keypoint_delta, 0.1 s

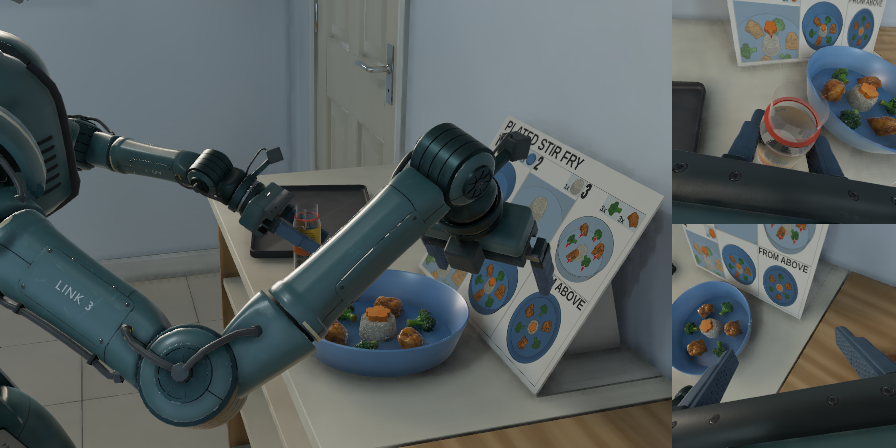R 177 391 852, 33 76 55, 85 1 -53, 110. L -31 536 1280, 84 49 -22, -25 -2 -97, 44. Base. Camera 611, 0 37 93, 100 -1 0

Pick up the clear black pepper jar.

R500500500 L499475500502500509498500491 B500500500
